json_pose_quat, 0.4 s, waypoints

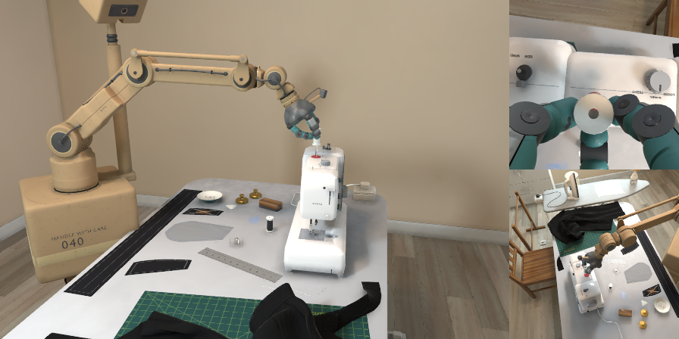R 530 673 373, 34 45 -83, 44 -85 -28, 13, tips 0 -21 119, 18 10 121, -8 5 115. Camera 1688 -200 732, -83 47 -32, 49 87 -1
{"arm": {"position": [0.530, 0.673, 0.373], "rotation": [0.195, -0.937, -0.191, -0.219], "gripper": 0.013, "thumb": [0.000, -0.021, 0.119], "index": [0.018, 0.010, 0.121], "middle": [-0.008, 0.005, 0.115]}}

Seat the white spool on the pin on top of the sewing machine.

{"arm": {"position": [0.529, 0.673, 0.368], "gripper": 0.000, "thumb": [0.000, -0.017, 0.117], "index": [0.010, 0.002, 0.114], "middle": [-0.009, 0.003, 0.114]}}
